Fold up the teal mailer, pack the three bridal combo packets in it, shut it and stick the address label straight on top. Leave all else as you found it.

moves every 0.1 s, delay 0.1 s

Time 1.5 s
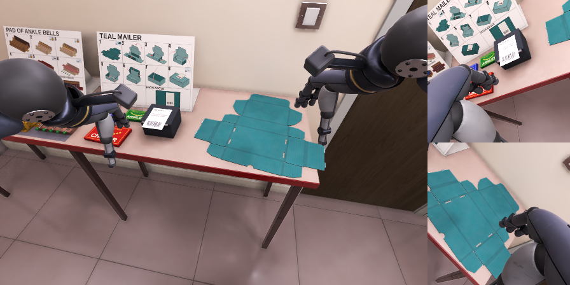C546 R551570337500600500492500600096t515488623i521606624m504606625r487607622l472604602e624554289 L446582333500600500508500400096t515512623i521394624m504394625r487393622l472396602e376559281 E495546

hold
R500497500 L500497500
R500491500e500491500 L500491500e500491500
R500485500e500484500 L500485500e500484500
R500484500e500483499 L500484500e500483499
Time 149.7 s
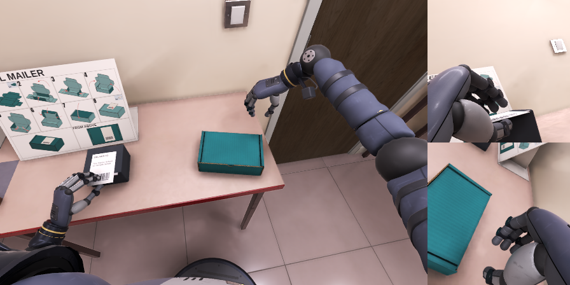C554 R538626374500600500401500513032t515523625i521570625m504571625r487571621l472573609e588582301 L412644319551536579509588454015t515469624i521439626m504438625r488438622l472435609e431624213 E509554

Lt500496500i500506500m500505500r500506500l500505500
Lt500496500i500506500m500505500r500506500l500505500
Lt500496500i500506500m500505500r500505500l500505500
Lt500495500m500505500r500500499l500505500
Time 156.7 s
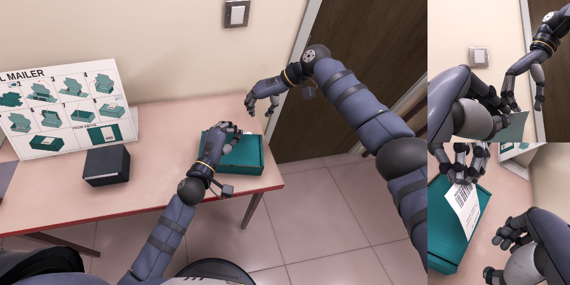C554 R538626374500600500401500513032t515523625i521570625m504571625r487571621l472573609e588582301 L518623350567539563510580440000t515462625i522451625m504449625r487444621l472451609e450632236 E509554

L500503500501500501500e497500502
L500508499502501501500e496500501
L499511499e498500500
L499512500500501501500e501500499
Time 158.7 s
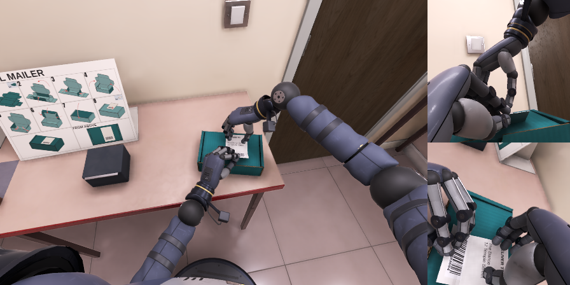C554 R519641358497600492406500534032t515523625i521570625m504571625r487571621l472573609e590595292 L517643341567539563508581442000t515462625i521451625m504449625r487444621l472451609e449631230 E509554

R500511502500499500500
R500514502
R499512502500499500500
R500507501
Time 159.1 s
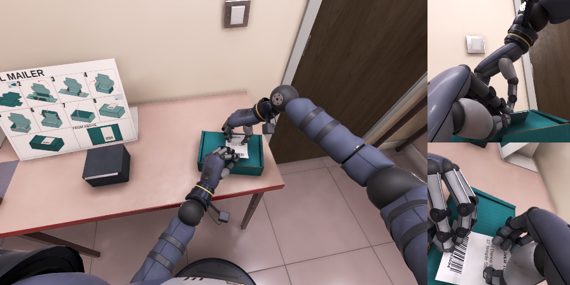C554 R519644359497600492406500533032t515523625i521570625m504571625r487571621l472573609e588596292 L517643341567539563508581442000t515462625i521451625m504449625r487444621l472451609e449631230 E509554

R501504500
Rm499501502
Lt502493498
Rm499502502 Lt501495498i499503499m500502499
Lt500498500i500501500m500501500
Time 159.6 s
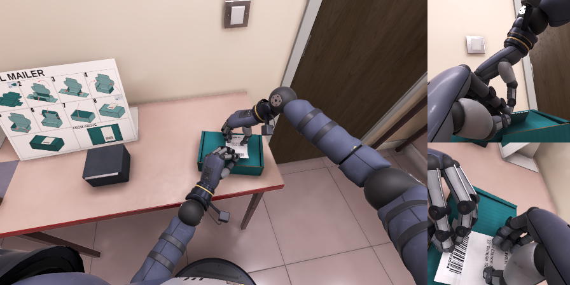C554 R519645359497600492405499532031t515523625i521570625m504569624r487571621l472573609e588596293 L517643341567539563508581442000t515462625i521451625m504449625r487444621l472451609e449631230 E509554

L500499500t500501500i500499500m500499500r500499500l500499500
Rm499503502 Lt500502500i500497501m500498500r500497500l500497500
Rm499504502 Lt500503500i501493502m500496500r500496500l500496500
Lt501504500i501491502m500495500r500495500l500495500
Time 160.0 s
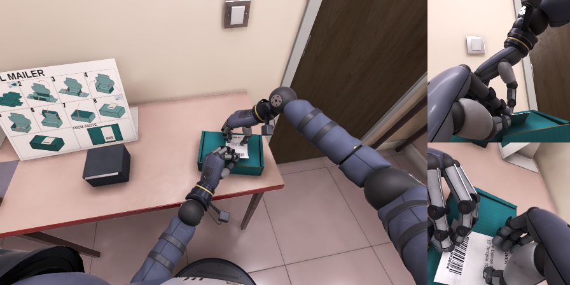C554 R519645359497600493405499532031t515523625i521570625m504569625r487571621l472573609e588596293 L517643341567539563508581442000t514464625i521452625m504448625r487443621l473450609e449631230 E509554

Lt501509499i500487500m500491500r500491500l499487500
Rm500505502 Lt501508499i500489500m500492500r500495500l500490500
Lt502506499i500490500r500499501l500492500
Rm500505503 Li500497499l500496500
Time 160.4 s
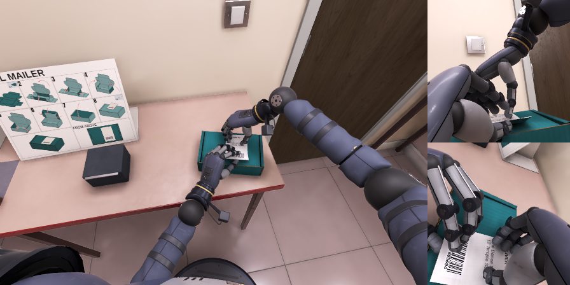C554 R519645359497600492405499532031t515523625i521570625m504569625r487571621l472573609e588596293 L517643342567539563508581442017t514472624i521440626m504439625r487434621l472438609e449631230 E509554

Rm499505503
Rm499506503 L500500499l500499500
L500499498t503502500
L499499492
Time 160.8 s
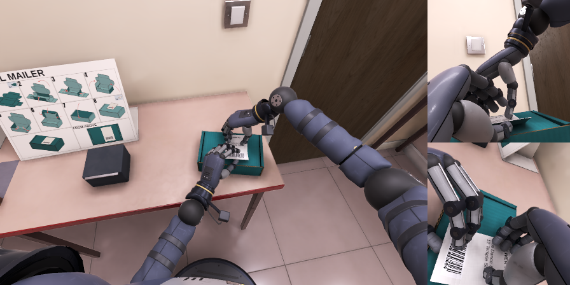C554 R519645359497600493405499532031t515523625i521570625m504569625r487571621l472573609e588596293 L517643342567538563508581442021t514472624i521437625m504437625r487436622l472434609e449631230 E509554

Rm499507502 L499499485
L498499482t501498500
L498498482t499496501
L494493477e490492478
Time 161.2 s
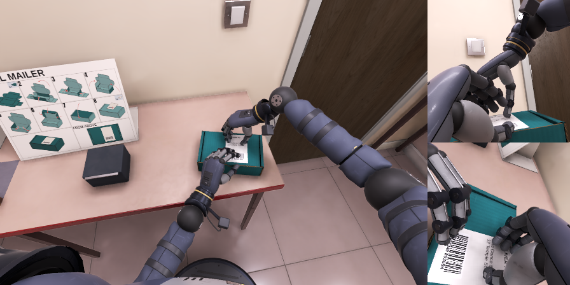C554 R519645360497600493405499532032t515523625i521570625m504570625r487571621l472573609e588596293 L517642336567539563508581442022t517473624i521437625m504437625r487436622l472434609e448629226 E509554

R501503500 L488486472t499498500e484489472
R500497497m500506503 L481479476t499499500e482489472
R500491492 L476473484e482490477
R499492482m500502501 L474470492e480491484
